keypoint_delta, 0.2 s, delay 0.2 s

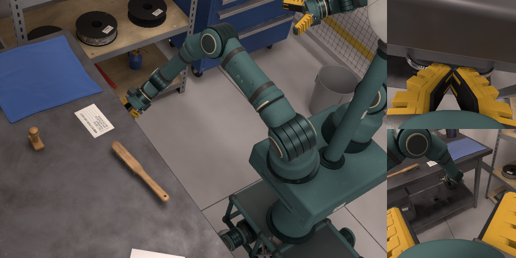R 423 1035 1335, -93 32 -17, -19 -2 98, 87. L -105 1421 1187, -67 59 -45, -56 0 83, 0. Camera 1483, 8 77 63, 99 -11 0

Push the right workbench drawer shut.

R500500500 L493501494499500501499500501
